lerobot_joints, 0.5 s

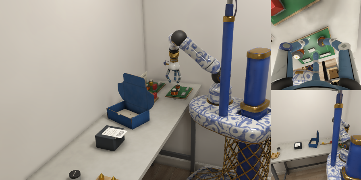R joints -36 46 -66 106 48 60 72, 506 -87 929, 2 -2 -100, -50 -86 1, 49, tips 0 -32 147, 28 16 147, -28 16 146. Torso joints 529. Base. Camera -850 1481 1691, 70 -61 -37, -67 -74 -6
{"j1.pos": -36.3, "j2.pos": 46.0, "j3.pos": -65.7, "j4.pos": 105.7, "j5.pos": 48.3, "j6.pos": 60.1, "j7.pos": 71.7, "grip.pos": 34, "thumb_x.pos": 0.0, "thumb_y.pos": -31.7, "thumb_z.pos": 146.5, "index_x.pos": 28.1, "index_y.pos": 16.4, "index_z.pos": 146.8, "middle_x.pos": -28.2, "middle_y.pos": 16.3, "middle_z.pos": 146.4, "t1.pos": 528.8, "forward.pos": 0.0, "left.pos": 0.0, "turn_left.pos": 0.0}

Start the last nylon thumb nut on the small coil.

{"j1.pos": -41.6, "j2.pos": 42.7, "j3.pos": -56.9, "j4.pos": 95.6, "j5.pos": 40.4, "j6.pos": 61.4, "j7.pos": 47.2, "grip.pos": 34, "thumb_x.pos": 0.0, "thumb_y.pos": -31.1, "thumb_z.pos": 146.5, "index_x.pos": 28.3, "index_y.pos": 16.3, "index_z.pos": 146.7, "middle_x.pos": -28.6, "middle_y.pos": 16.7, "middle_z.pos": 146.3, "t1.pos": 527.9, "forward.pos": 0.0, "left.pos": 0.0, "turn_left.pos": 0.0}
